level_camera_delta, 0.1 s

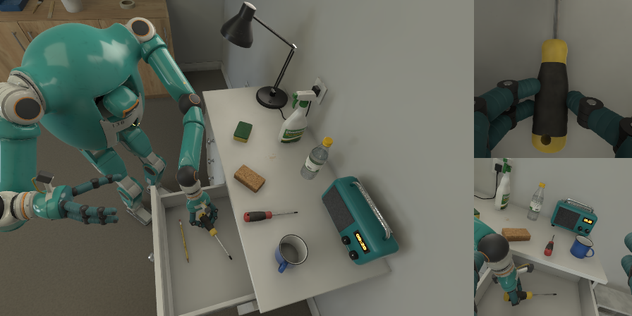R -253 525 254, 95 14 27, 31 -39 -87, 126, tips 0 -75 146, 12 74 147, -12 74 147. L -42 893 331, 29 90 -33, -79 3 -61, 24, tips 0 20 145, 12 -19 146, -12 -23 146. Camera 1625, 7 81 59, 100 -9 0

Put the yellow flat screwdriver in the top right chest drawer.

R500500500 L500512500500500500485t500472486i500522491m500523492
